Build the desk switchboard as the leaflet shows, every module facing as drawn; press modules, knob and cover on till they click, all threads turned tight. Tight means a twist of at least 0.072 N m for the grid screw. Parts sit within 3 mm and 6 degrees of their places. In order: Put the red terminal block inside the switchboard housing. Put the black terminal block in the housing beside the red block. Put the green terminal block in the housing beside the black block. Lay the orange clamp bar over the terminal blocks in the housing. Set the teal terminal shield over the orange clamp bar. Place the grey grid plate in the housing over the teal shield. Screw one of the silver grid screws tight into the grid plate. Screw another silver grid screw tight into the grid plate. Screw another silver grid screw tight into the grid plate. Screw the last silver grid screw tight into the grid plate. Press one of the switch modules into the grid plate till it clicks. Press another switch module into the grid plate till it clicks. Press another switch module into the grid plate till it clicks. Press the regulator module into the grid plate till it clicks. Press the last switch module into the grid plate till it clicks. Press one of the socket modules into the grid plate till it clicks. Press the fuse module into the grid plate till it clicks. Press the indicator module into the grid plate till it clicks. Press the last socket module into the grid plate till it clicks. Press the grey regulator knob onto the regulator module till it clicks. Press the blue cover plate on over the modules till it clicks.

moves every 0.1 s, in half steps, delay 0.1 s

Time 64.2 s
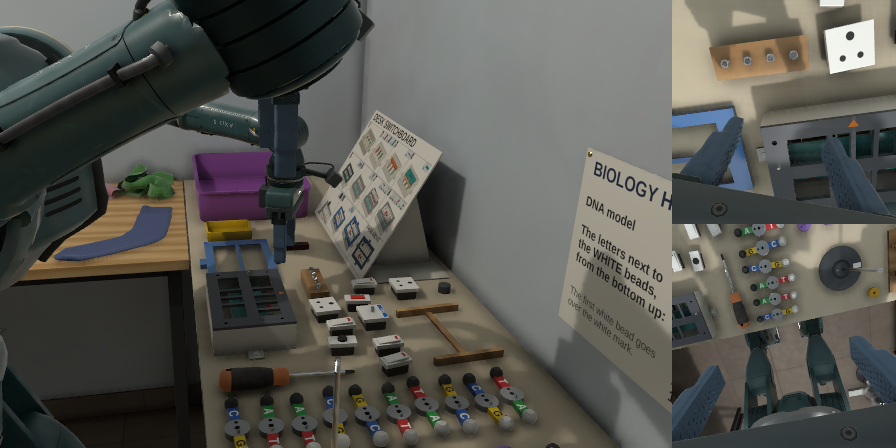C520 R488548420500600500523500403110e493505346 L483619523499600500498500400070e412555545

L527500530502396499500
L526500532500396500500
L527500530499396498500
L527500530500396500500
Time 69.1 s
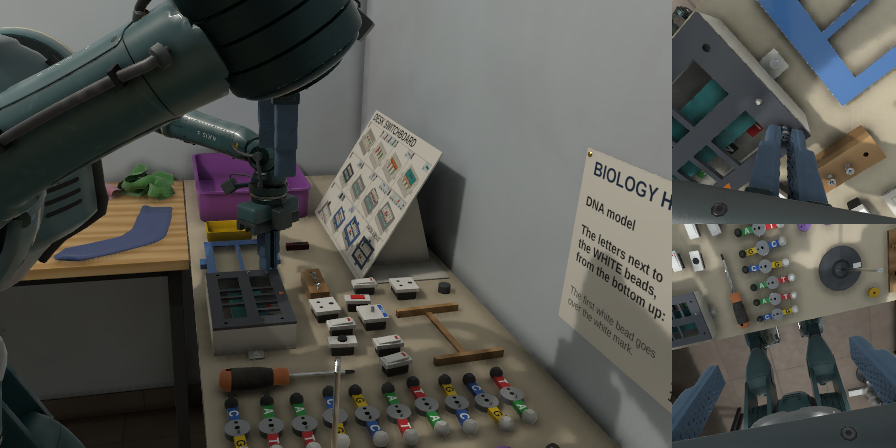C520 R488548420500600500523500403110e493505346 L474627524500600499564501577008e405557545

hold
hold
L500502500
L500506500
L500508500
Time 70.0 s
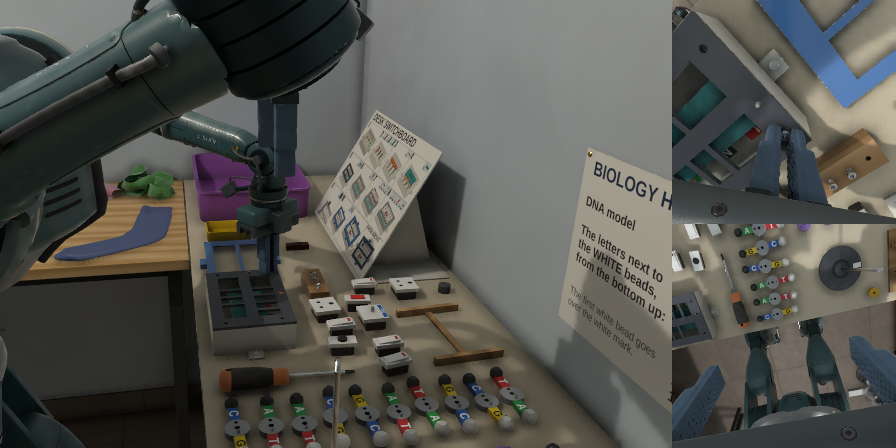C520 R488548420500600500523500403110e493505346 L474629524499600500564501577008e405557545

L499504498499598498500
L499504498499614498500
L498504501499616498500
L498504501501618498500
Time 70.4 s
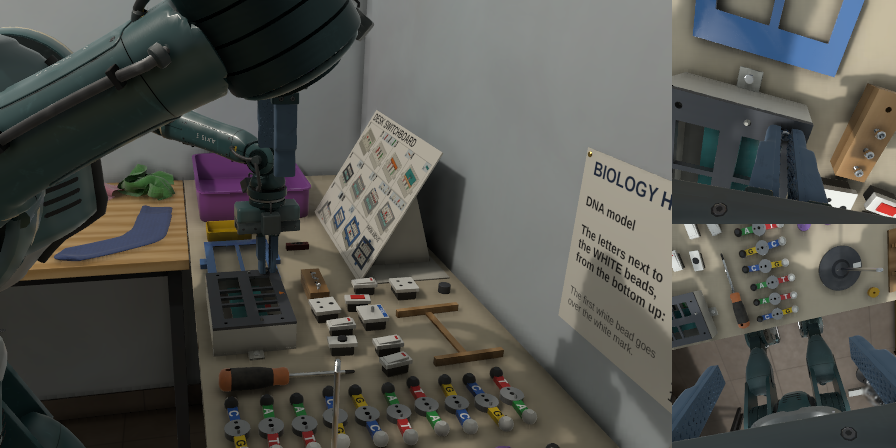C520 R488548420500600500523500403110e493505346 L474629523499600499598501519008e405557545

L501504502501618498500e502490501
L501504502500616500500
L501504502499616498500
L501504504499618498500
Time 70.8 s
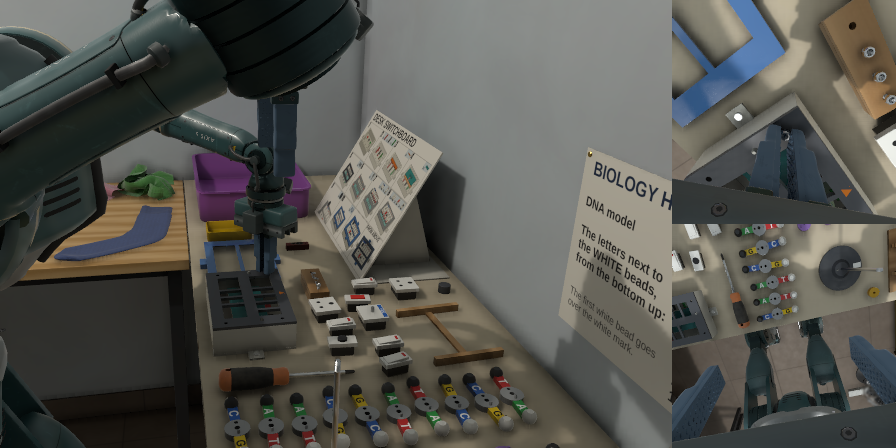C520 R488548420500600500523500403110e493505346 L473629524499600500577501436008e405556546

L501504504501618498500
L503504503501616498500
L503502503499616498500
L505502503499618498500
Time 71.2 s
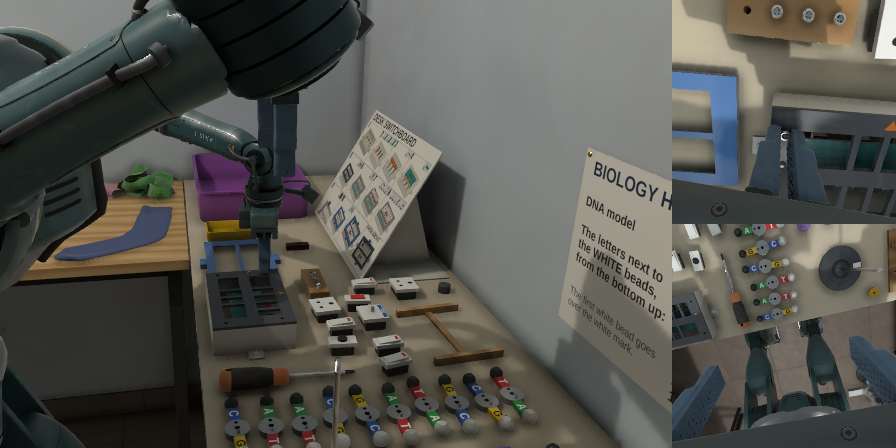C520 R488548420500600500523500403110e493505346 L472629524499600500500500400008e404555546

L505502503499618498500
L507502502499618498500
L506502500499616498500e504494501
L506502500499616498500
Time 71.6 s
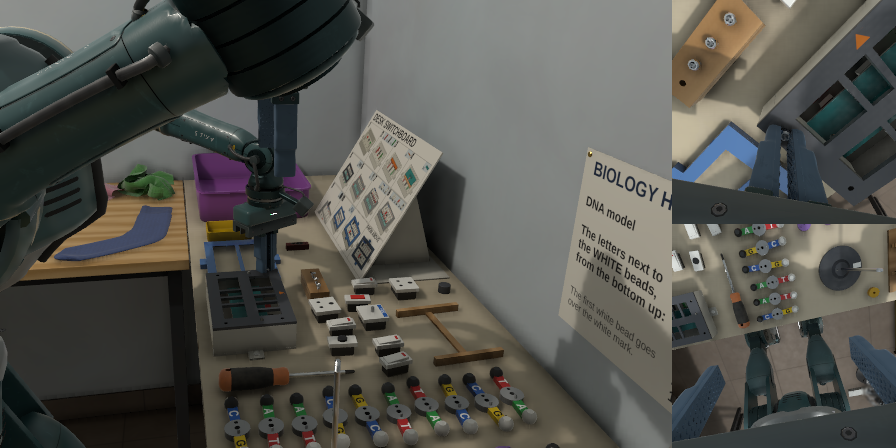C520 R488548420500600500523500403110e493505346 L473629525499600500422500437008e404555546

L506502500499618498500
L506502498499618498500
L506502498499616498500
L505502496499616498500
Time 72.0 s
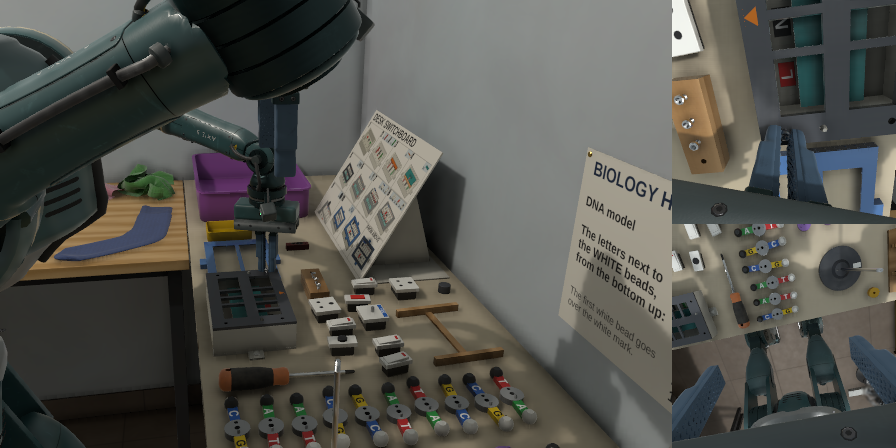C520 R488548420500600500523500403110e493505346 L474629525500600500402500520008e405554546

L505502496499618498500
L505502496499618498500
L503502495499616498500e506492500
L503502495499614498500
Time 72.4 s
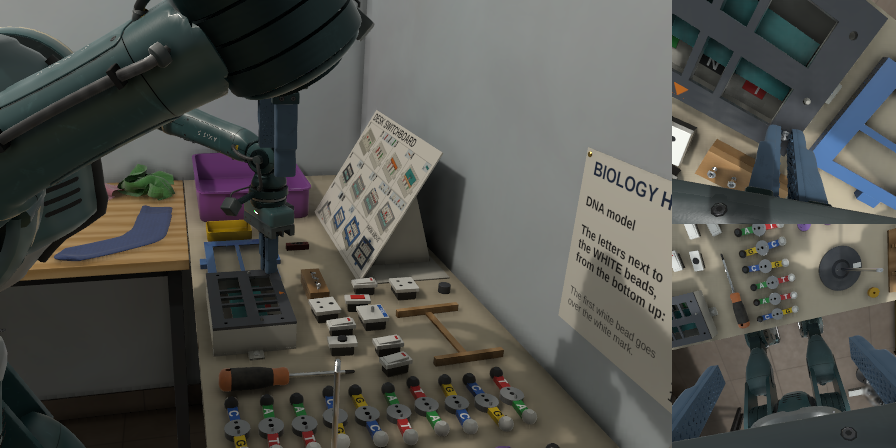C520 R488548420500600500523500403110e493505346 L474629525500600500454500589008e405554546

L501502496499608498500
L501502498500568500500
hold
hold
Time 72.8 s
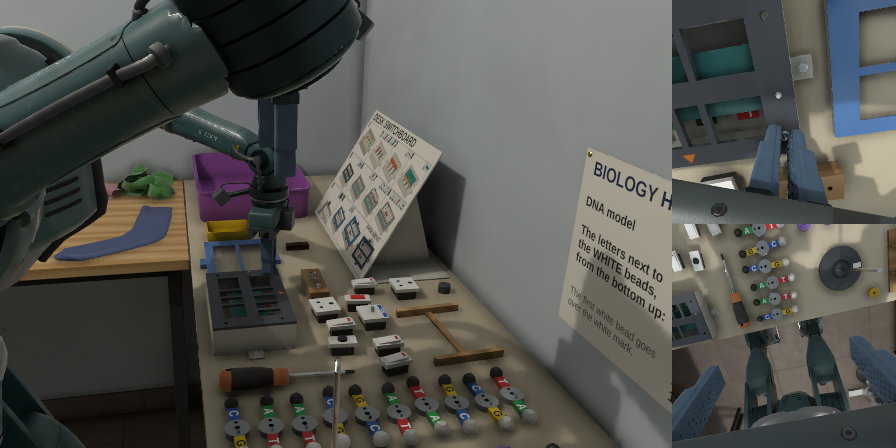C520 R488548420500600500523500403110e493505346 L475629524500600500514500599008e406553546

L502502499499500498500
hold
hold
L502502499500498500510
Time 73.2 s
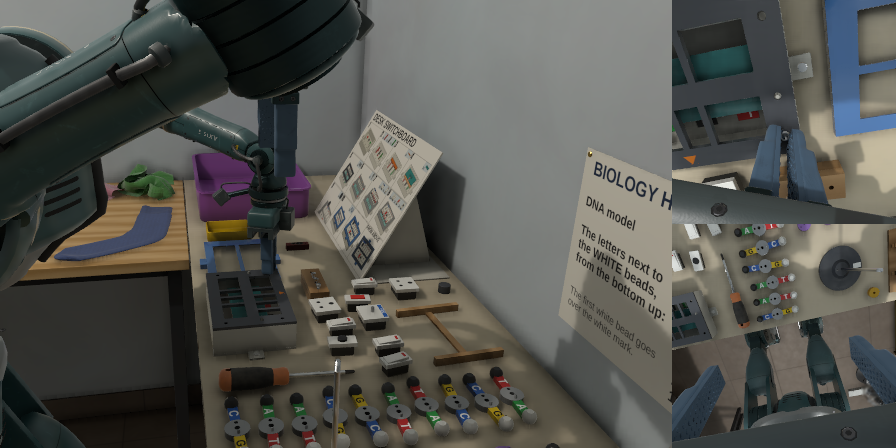C520 R488548420500600500523500403110e493505346 L475629524500600500515500599008e406553546

L502502499500498500507
hold
hold
L498500501500492500500
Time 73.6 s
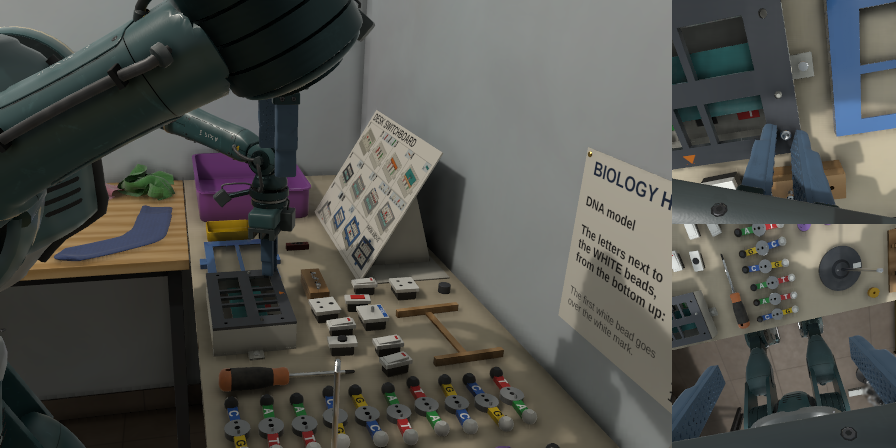C520 R488548420500600500523500403110e493505346 L475629524500600500515500599015e406553546

L499500502500450500500
L499500502500406500500
L496500501500386500500
L496500501500382500500
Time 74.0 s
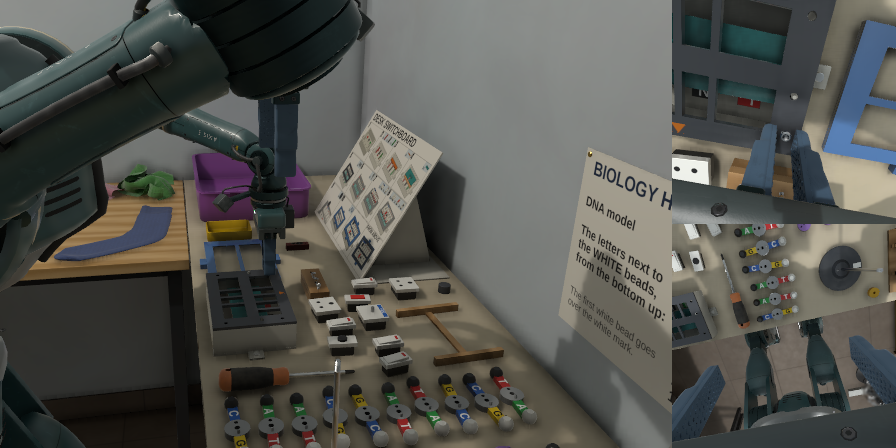C520 R488548420500600500523500403110e493505346 L474629524500600500467500594015e406554546

L498500501500382500500
L498500499498384501500
L499500498498384501500e502500499
L500500500501382502500
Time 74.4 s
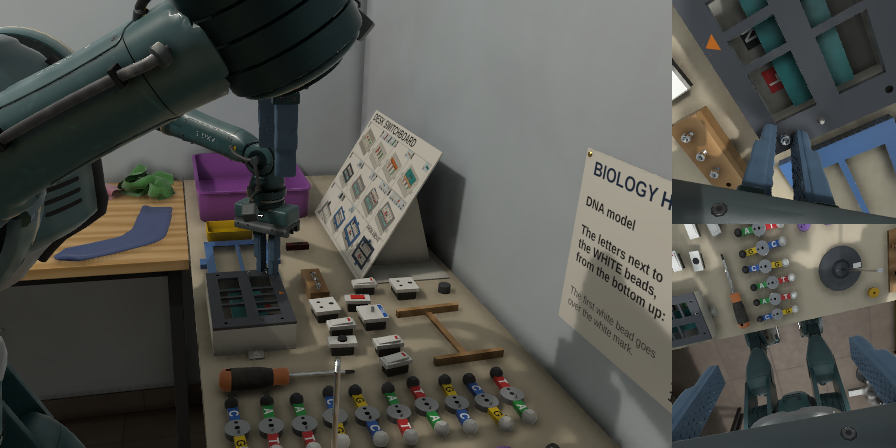C520 R488548420500600500523500403110e493505346 L474629524500600500406500534015e405554546

L500500500500382500500
L500500500500382500500
L500500500498382501500
L500500500498382501500
